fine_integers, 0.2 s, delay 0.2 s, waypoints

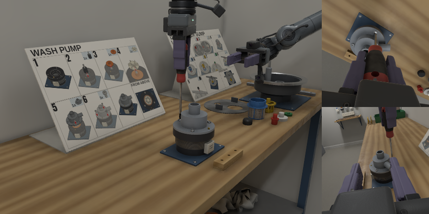R 415 -186 216, 0 100 -6, 100 0 0, 46. L 466 37 234, 0 0 -100, 35 -94 0, 33. Base. Camera -4 689 374, 61 -73 -31, -77 -64 0
41501,-18559,21636,-12541,-12470,-11829,4584,46648,3680,23394,-30883,-5635,11,3258,0,0,0

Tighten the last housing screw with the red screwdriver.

41547,-18574,21674,-12483,-12544,-11861,4584,46755,3603,23571,-25538,-18240,59,0,16,-7,5
